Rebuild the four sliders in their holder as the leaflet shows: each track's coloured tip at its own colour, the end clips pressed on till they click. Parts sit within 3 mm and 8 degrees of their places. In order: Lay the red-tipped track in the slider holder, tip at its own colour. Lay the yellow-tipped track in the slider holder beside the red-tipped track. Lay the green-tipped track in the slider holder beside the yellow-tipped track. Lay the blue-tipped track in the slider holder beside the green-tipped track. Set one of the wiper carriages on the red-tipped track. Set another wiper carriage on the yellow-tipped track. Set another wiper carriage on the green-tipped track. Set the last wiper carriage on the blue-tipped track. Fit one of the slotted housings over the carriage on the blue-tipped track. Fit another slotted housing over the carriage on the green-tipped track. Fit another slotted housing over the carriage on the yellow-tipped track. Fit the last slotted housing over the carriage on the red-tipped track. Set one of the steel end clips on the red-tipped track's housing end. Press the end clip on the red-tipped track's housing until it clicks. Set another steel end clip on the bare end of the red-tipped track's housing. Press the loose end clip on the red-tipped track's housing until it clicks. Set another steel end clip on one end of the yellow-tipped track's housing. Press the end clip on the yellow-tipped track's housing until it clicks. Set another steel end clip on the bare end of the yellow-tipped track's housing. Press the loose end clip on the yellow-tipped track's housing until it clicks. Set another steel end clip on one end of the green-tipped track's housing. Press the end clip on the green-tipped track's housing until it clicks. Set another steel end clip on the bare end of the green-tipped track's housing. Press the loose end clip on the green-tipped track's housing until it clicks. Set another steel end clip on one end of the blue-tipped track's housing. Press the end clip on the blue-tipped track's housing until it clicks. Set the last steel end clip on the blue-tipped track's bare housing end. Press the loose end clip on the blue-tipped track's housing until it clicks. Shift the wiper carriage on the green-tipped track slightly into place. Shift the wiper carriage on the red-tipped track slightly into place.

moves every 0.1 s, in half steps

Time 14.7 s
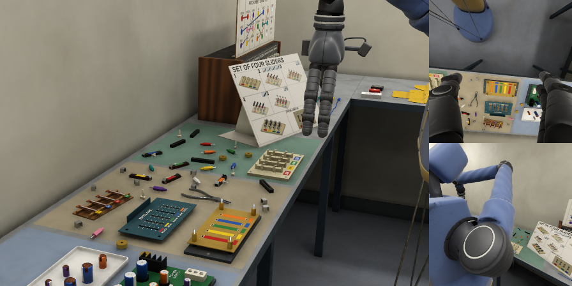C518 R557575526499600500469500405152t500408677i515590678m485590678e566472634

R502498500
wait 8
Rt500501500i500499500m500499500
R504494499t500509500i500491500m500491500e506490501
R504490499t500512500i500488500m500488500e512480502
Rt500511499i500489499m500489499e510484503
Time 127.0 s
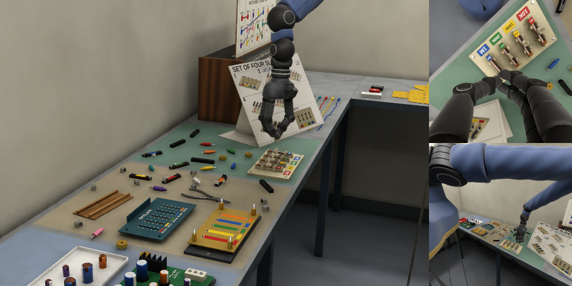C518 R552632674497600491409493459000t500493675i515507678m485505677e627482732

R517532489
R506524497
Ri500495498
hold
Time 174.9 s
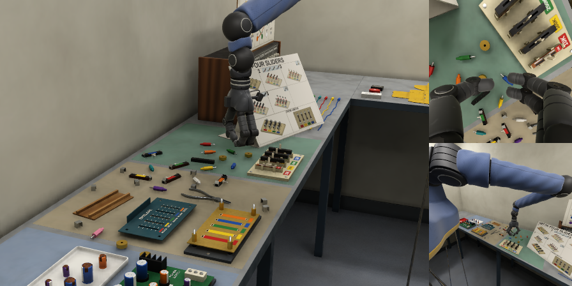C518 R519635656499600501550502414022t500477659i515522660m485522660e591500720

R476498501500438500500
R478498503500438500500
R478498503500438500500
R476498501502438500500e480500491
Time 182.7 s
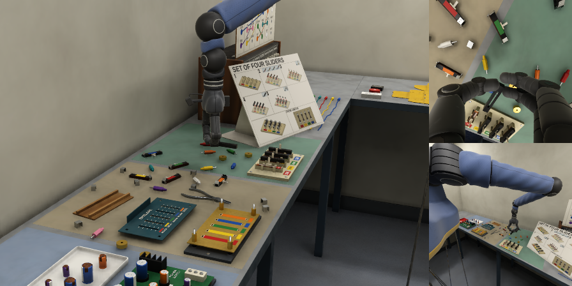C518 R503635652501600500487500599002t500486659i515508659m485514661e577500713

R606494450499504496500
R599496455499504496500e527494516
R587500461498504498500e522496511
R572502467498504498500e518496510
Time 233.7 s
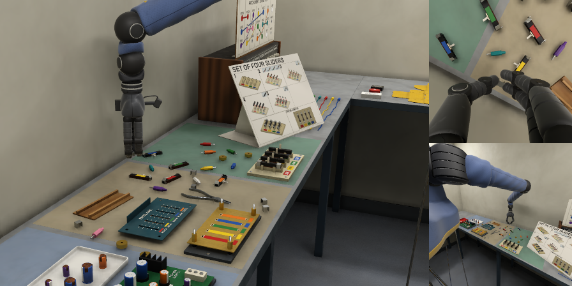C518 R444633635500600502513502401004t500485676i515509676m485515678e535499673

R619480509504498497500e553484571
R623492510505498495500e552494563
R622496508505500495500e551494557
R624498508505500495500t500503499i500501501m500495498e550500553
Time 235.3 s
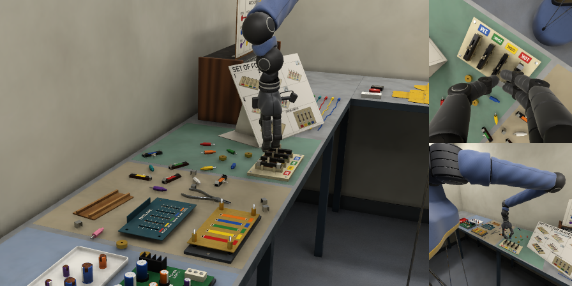C518 R545630645505598518515517403004t500485676i515508676m485515678e579494714

R571516504502500498500
R549522503
R526526500
R508520499
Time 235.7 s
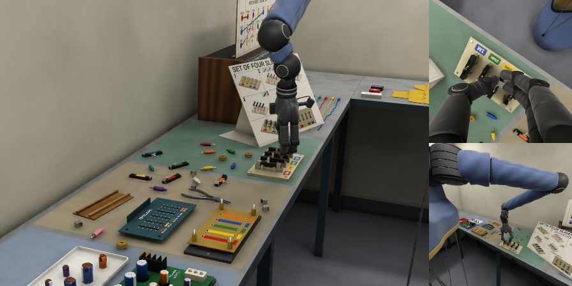C518 R555635645506598519515518403004t500485676i515508676m485515678e582495716

hold
Rt500503499i500501501m500494498
hold
hold
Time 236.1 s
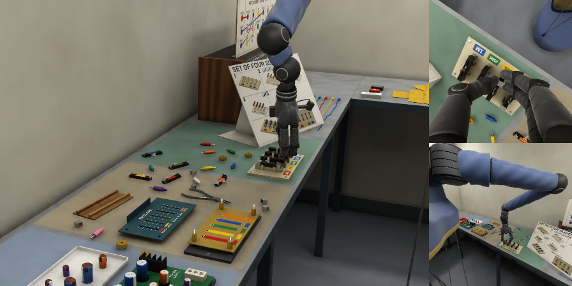C518 R555637646506598519515518403005t500485676i515509677m485515678e582496716

hold
Rm500495498
Rt500502499
Ri500501500
hold
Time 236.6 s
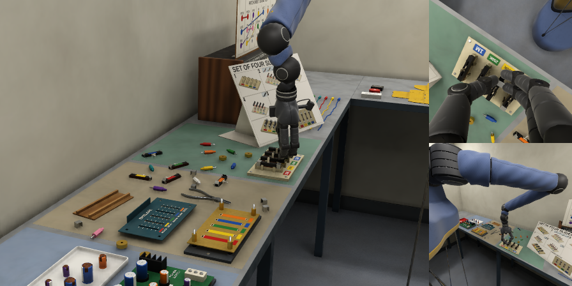C518 R555637645506598518515517403005t500484676i515509677m485515678e582496716

Rt500503499
Rt500505499i500499500m500494498
Rt500506498i500498499
Rm500493497
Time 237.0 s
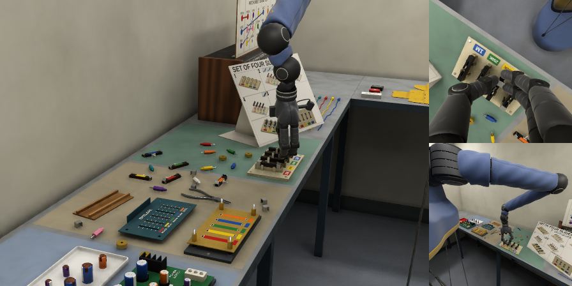C518 R555637645506598518515517403004t500485676i515509677m485515678e582496716

Rt500504499m500494498
Rt500503499i500501500
Rm500495498
Rt500502499i500501501
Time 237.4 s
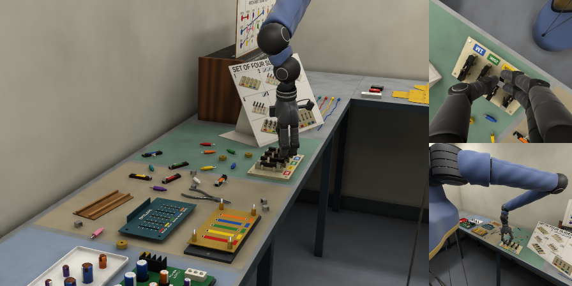C518 R555637645506598518515517403005t500485677i515509676m485515678e582496716

Ri500501501
Rm500496499
R504500497500498502500m500495499
R503504495497494505500
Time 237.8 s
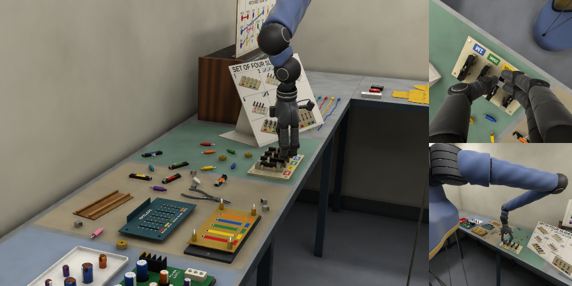C518 R556637645505598518516517403006t500484677i515510677m485515678e582496716

R501506496495494505500
R501504496m500496498
R502502498t500502499i500501500
R502500500m500497499
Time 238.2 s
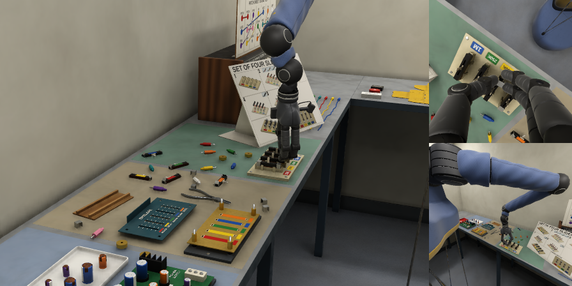C518 R555638645503599516517516403006t500484677i515510677m485515678e584496717

R502500502
R504498501498498502500t500504499i500499500m500495499
R507498503491500505500t500505499m500494498
R507498505481500507500i500498500
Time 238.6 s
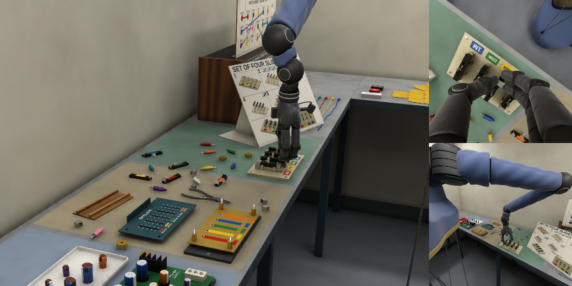C518 R556639646501599512517512402005t500485677i515510677m485515678e588496719

R507500505475500508500t500503499m500495498
R505502505475500510500t500502499i500501500m500496498
R502502502479500509500t500501499
R500504500485500506500
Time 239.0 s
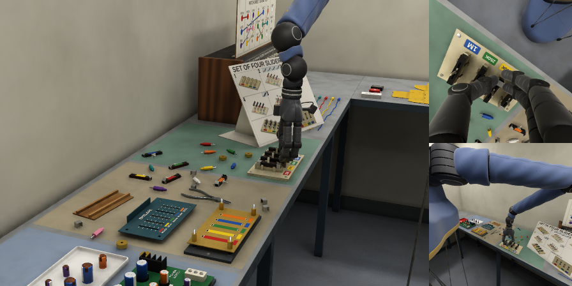C518 R556640646496600497518498402006t500484677i515510677m485515678e605492726

R500506498491500505500m500497499
R502506500t500503499m500496499
R504504497t500505499i500499500m500495499
R504504497t500505498i500498499m500494498
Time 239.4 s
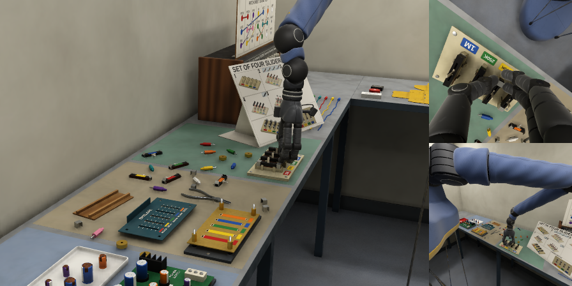C518 R556642647494600494518495402005t500485677i515510677m485515678e608492727

R502504498
R502504500t500501500i500501501m500497499
Ri500502501m500498499
R502496498t500502499i500501500m500496498
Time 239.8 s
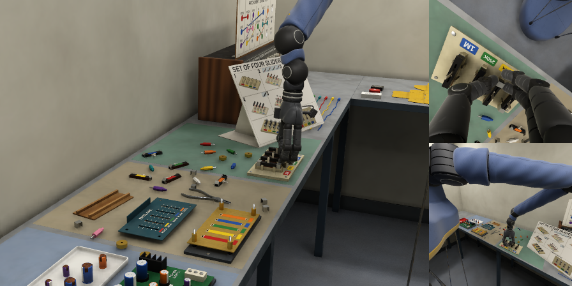C518 R556642647494600494518495402006t500484677i515511678m485515678e608492727

Rm500496499
Rt500503499
hold
hold
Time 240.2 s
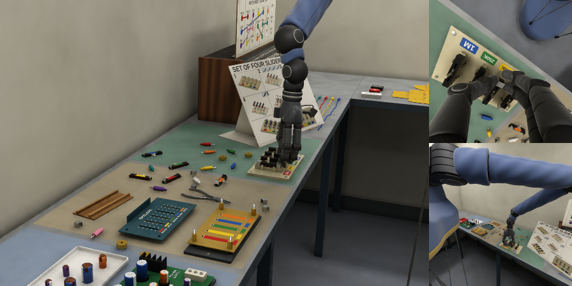C518 R556642647494600494518495402006t500484677i515510677m485515678e608492727

hold
Rt500502499m500497499
Rt500501500m500499500
Rt500499500i500501500m500501500
Rt500498500i500503500m500502500
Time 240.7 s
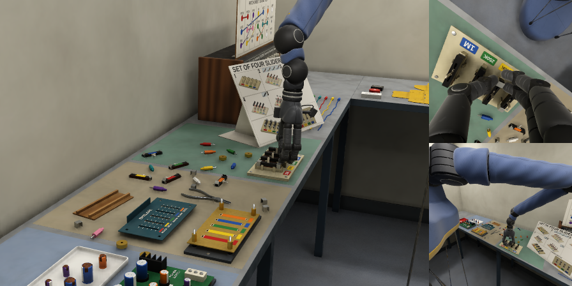C518 R556642647494600494518495402008t500483677i515511677m485516679e608492727

Rt500496500i500504500m500504500
Rt500495500i500505500m500505500
Rt500497500i500504500m500503500
R504498499i500504501
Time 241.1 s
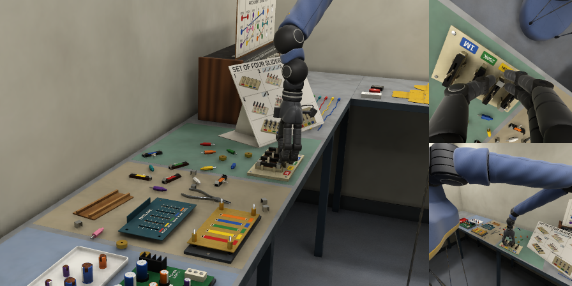C518 R556642647494600494518495402017t500479677i515516677m485520679e608492727

Ri500503501
Ri500503501
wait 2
R502494498
R502484498500498500500
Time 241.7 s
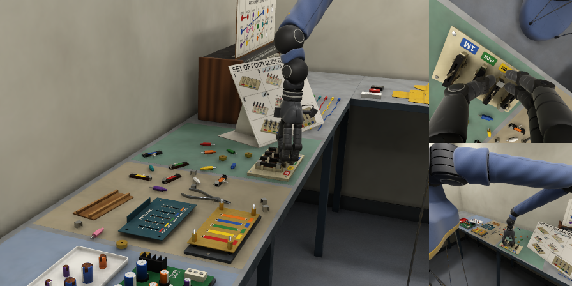C518 R556642647494600494518495402018t500479677i515519678m485520679e608492727

R502474498502494500500
R503474493508486501500
R503480490512478502500
R502490486514474502500
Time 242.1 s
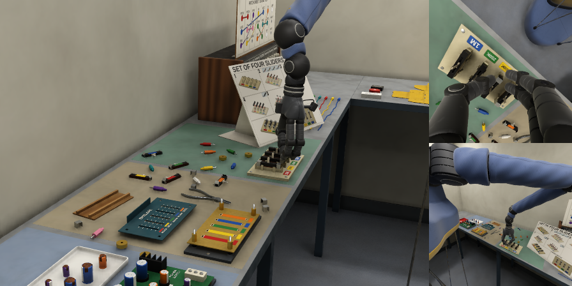C518 R556638646493600498527500404018t500479677i515519678m485520679e607492727

R504496483516472500500
R507498481516472500500
R507498479514472500500
R507500481514476500500
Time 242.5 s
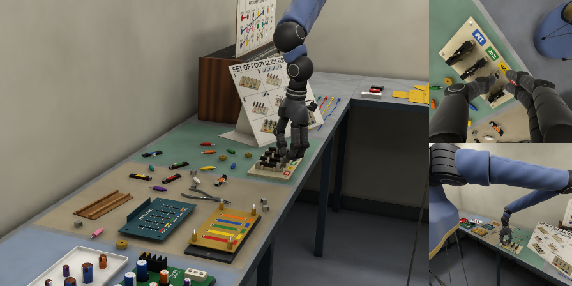C518 R557637642492599508548511413018t500479677i515519678m485520679e597495723

R508502483512482498500
R506510487506490499500
R505516495
R504514499
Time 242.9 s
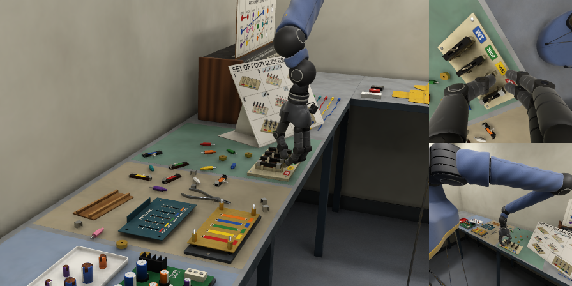C518 R557639641492599512553515417018t500479676i515519678m485520679e591497720

R504516499
R504522499
R506526499
hold
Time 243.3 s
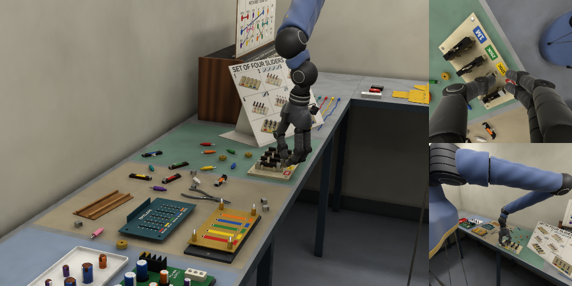C518 R558640641490599514553517417018t500479675i515519678m485520679e590498719

hold
R504506499t500500502
R504488497
R493464491495504497500t500500502e511482506
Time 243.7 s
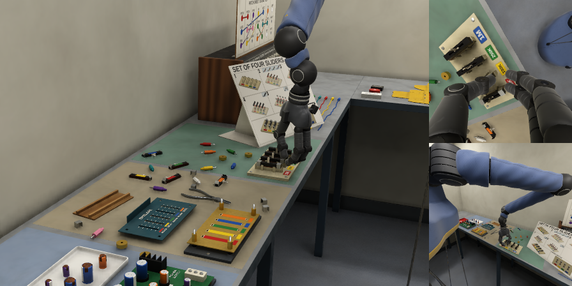C518 R557638641492599513553515417018t500479677i515519678m485520679e590498720

R477442479496508499500e496476499
R447448457496516499500t500500499
R418470439496524501500t500500499
R401490428498530500500
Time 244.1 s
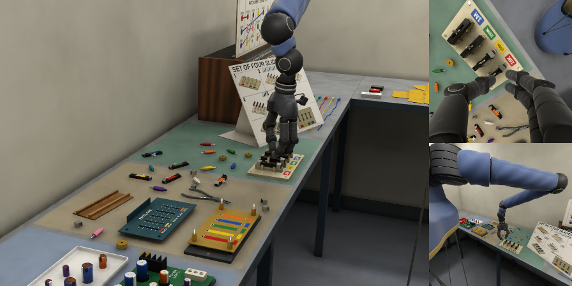C518 R544630631493599511542513410018t500479677i515519678m485520679e581496715

R394498426498534500500e398508438
R396500426496536503500e408508437
R399498428494538503500e420510437
R401498428494540503500e424508436
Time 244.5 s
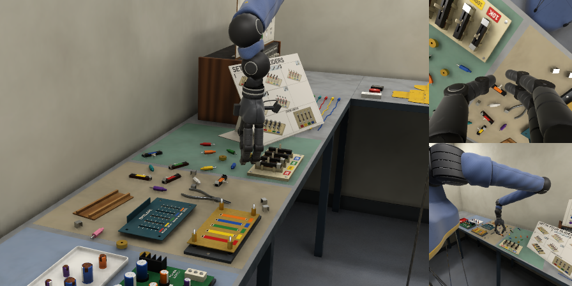C518 R522631616495599509516510402018t500479677i515519678m485520679e561498701

R399498428494542503500
R396498426497542505500
R396500426496544503500
R399500428494544503500e439514428
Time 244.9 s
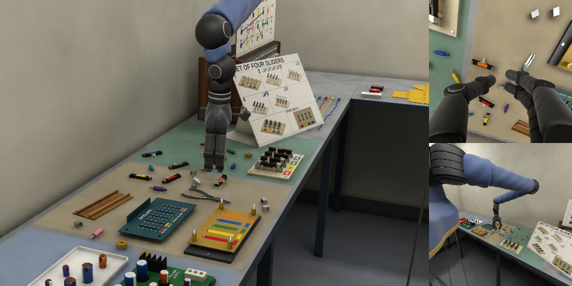C518 R499631601497600507484507402018t500479677i515519678m485520679e545500685

R399500428494544503500e440514424
R399498428496544503500e445512425
R399498428496546503500e445520417
R399498428496546503500e449522414
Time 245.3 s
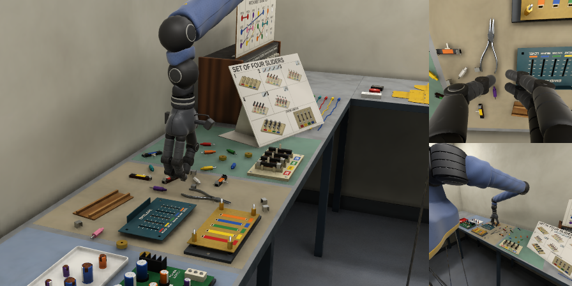C518 R477631586498600505452504412018t500479677i515519678m485520679e532503668

R399498428496544503500e453520414
R397498428496542503500e454520408
R399500428496542503500e455522399
R398500426498542502500e458520391
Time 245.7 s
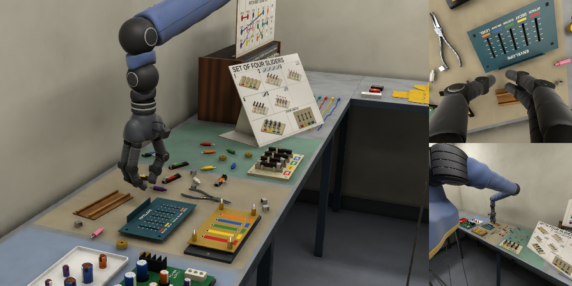C518 R458631572499600503430502429018t500479677i515519678m485520679e522507648

R399500428498540502500
R399498428498536502500
R399500430498534502500
R405504433498530502500
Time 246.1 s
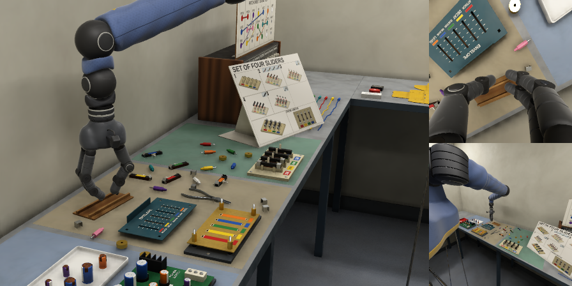C518 R433632555501600501412501453018t500479677i515519678m485520679e514510622

R416512439498524502500
R435524453501518504500
R455536468501514504500
R475536483
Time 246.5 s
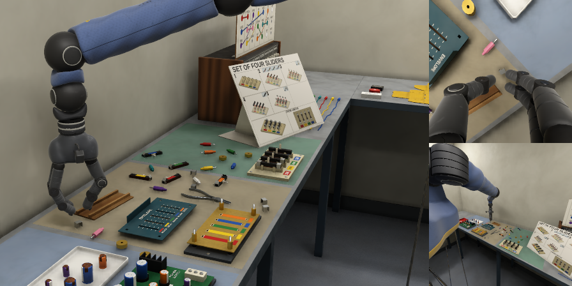C518 R420638546501600500406501466018t500479677i515519678m485520679e512516594

R491528493
R500514500
hold
hold
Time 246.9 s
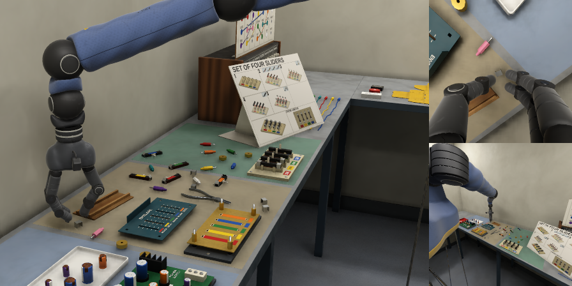C518 R419641546500600500406500465018t500479677i515519678m485520679e513518589

hold
hold
hold
hold
hold
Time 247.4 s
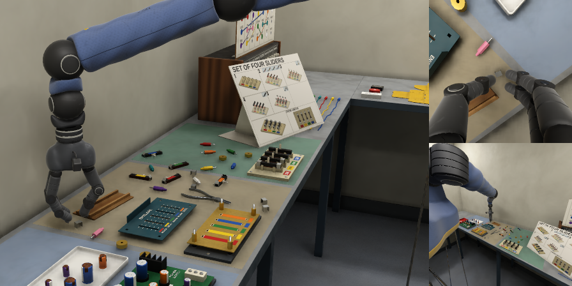C518 R419641546500600500406500465018t500479677i515519678m485520679e513519589

R506496501
hold
hold
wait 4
R506498499
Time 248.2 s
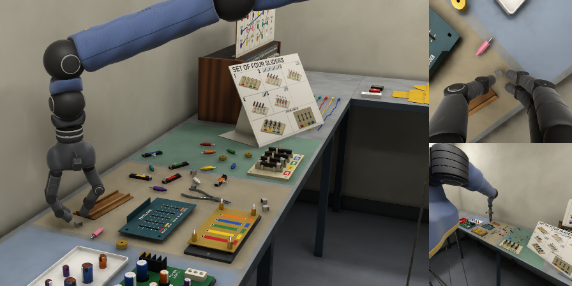C518 R419641546500600500406500465018t500479677i515519678m485520679e513518590

R508502501
R510506501
R508506501500498500500
R506504501
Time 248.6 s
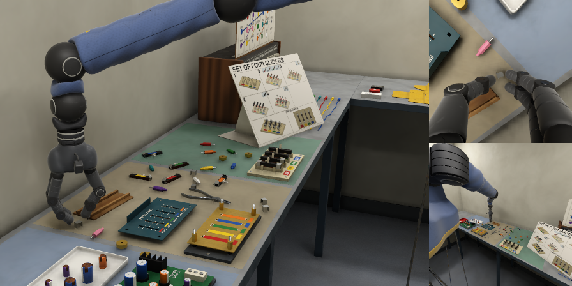C518 R420643546500600500407500464018t500479677i515519678m485520679e513519590

R506504499500498500500
R506506499
R506506499
R506506499
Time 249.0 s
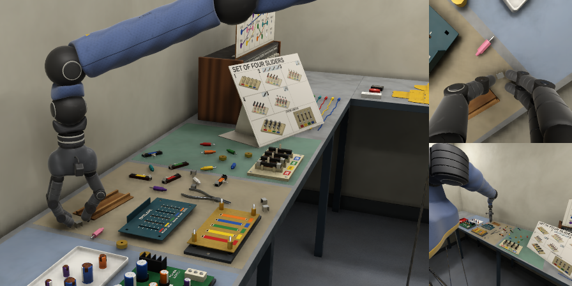C518 R420645546500600500407500464018t500479677i515519678m485520679e513521589

R506506499
R506504499
hold
Rm500500499
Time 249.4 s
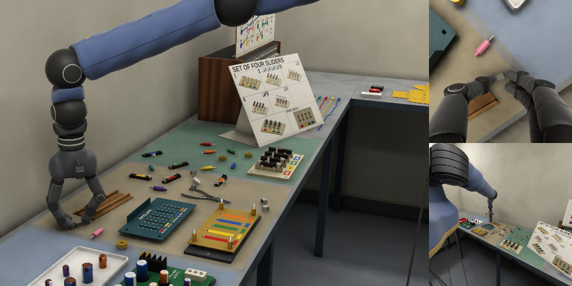C518 R420646546500600500407500464018t500479677i515519678m485520678e514521588

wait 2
Rt500505500i500495500m500496500
hold
Rt500505500i500495500m500496500
Rt500501500i500499500m500499500
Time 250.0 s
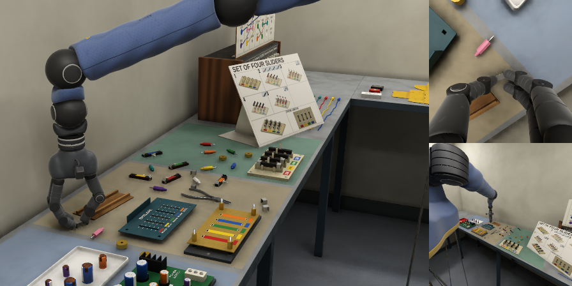C518 R420646546500600500407500464011t500483677i515515678m485516678e514521588

Rt500503499i500498499m500499500
Rt500506497i500495498m500497499
Rt500508497m500496499
Rt500506498i500495498
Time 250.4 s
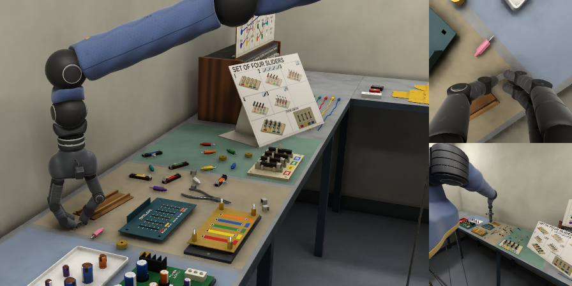C518 R420646546500600500407500464007t500485676i515515678m485514677e514522588

Rt500506498i500493498m500497499
hold
Rm500498499
Ri500492497
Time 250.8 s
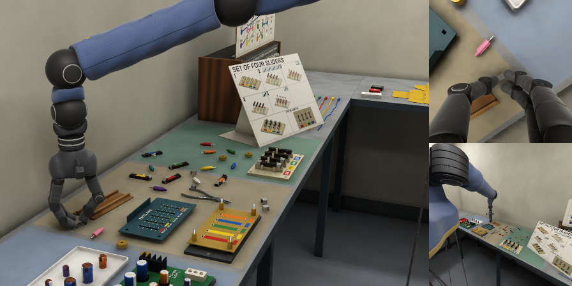C518 R420646546500600500407500464005t500486676i515515678m485511676e514522588

hold
R506488499
R506472499
R511452504500498500500e493472519
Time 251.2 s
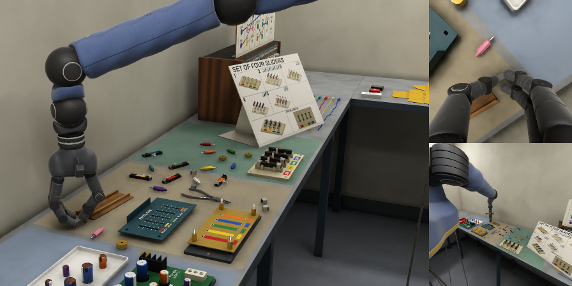C518 R420644546500600500407500464005t500486676i515515678m485511676e513520590

R520438513
R537438531502496500500
R560448550504496497500
R576464566504496497500
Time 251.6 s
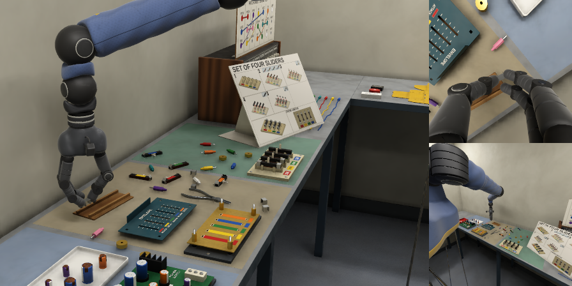C518 R427633552500600502408500461005t500486676i515515678m485510676e512512610

R586482574502494498500e520490622
R592494578503492495500e527490613
R594496579503492495500e523476600
R594494577503492495500e526468595
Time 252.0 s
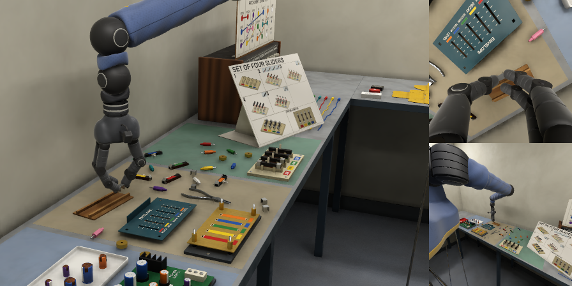C518 R445631568500600504410502457005t500486676i515515678m485510676e518508636

R594496579503492495500
R594498579505492495500
R593496582505492495500
R592496580505492495500e542492581
